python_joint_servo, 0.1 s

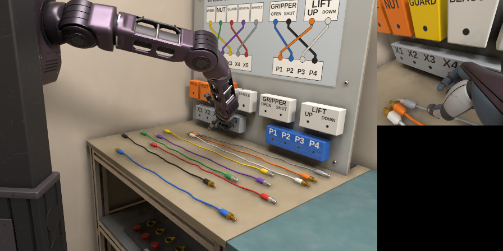R joints 50 78 -98 66 41 18 106, 464 -501 49, 42 53 -74, 78 -62 0, 17, tips 13 19 105, 13 60 105, 5 37 63, -8 34 55, -17 32 50. Torso joints 761. Base. Camera -761 -495 408, 96 7 -28, 8 -100 1
arm.servo_j([0.871, 1.353, -1.711, 1.151, 0.721, 0.317, 1.847])
arm.gripper.move(0.017)
arm.move_thumb(0.013, 0.019, 0.105)
arm.move_index(0.013, 0.060, 0.105)
arm.move_middle(0.005, 0.037, 0.063)
arm.move_ring(-0.008, 0.034, 0.055)
arm.move_little(-0.017, 0.032, 0.050)
torso.move(0.761)
base.move(0.000, 0.000, 0.000)

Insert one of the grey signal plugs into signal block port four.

arm.servo_j([0.845, 1.322, -1.674, 1.154, 0.762, 0.285, 1.797])
arm.gripper.move(0.010)
arm.move_thumb(0.013, 0.022, 0.105)
arm.move_index(0.013, 0.057, 0.105)
arm.move_middle(0.005, 0.037, 0.062)
arm.move_ring(-0.009, 0.034, 0.055)
arm.move_little(-0.017, 0.033, 0.050)
